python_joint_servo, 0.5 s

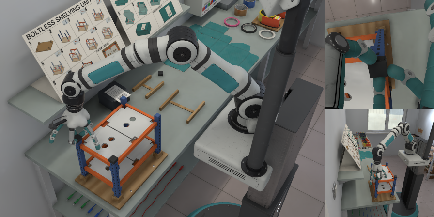R joints -36 41 78 8 57 93, 571 407 265, -1 13 -99, 47 -87 -13, 24, tips 0 -20 132, 90 -29 145, 11 15 132, -13 17 131, -89 -29 145. Torso joints 825. Base. Camera -273 1051 1417, 41 -59 -70, -82 -57 1
arm.servo_j([-0.625, 0.722, 1.364, 0.142, 0.990, 1.631])
arm.gripper.move(0.024)
arm.move_thumb(0.000, -0.020, 0.132)
arm.move_index(0.090, -0.029, 0.145)
arm.move_middle(0.011, 0.015, 0.132)
arm.move_ring(-0.013, 0.017, 0.131)
arm.move_little(-0.089, -0.029, 0.145)
torso.move(0.825)
base.move(0.000, 0.000, 0.000)

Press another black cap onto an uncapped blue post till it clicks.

arm.servo_j([-0.626, 0.718, 1.361, 0.141, 0.998, 1.633])
arm.gripper.move(0.028)
arm.move_thumb(0.000, -0.023, 0.132)
arm.move_middle(0.013, 0.017, 0.132)
arm.move_ring(-0.014, 0.018, 0.131)
arm.move_little(-0.090, -0.029, 0.145)
